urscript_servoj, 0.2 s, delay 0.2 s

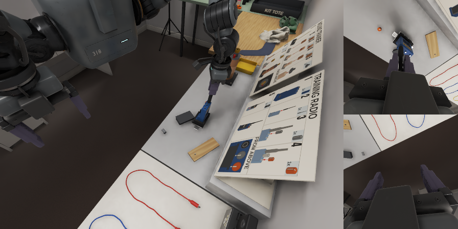R joints -17 140 37 112 -78 47 142, 410 -307 385, 0 0 -100, 0 -100 0, 94. L joints 129 29 -131 104 -62 28 -159, 499 197 210, 0 0 -100, 67 -75 0, 16. Torso joints 501. Base. Camera 717 -269 673, -43 43 -80, 71 71 0
servoj([-0.2981, 2.4432, 0.6532, 1.9578, -1.3547, 0.8197, 2.4792]) # right
rq_move(0) # right
servoj([2.2447, 0.5014, -2.2911, 1.8090, -1.0866, 0.4840, -2.7710]) # left
rq_move(211) # left
set_torso([0.501])
set_base([0.000, 0.000, 0.0000])

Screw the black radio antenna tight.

servoj([2.2346, 0.5097, -2.2754, 1.8066, -1.1032, 0.4769, -2.6717]) # left
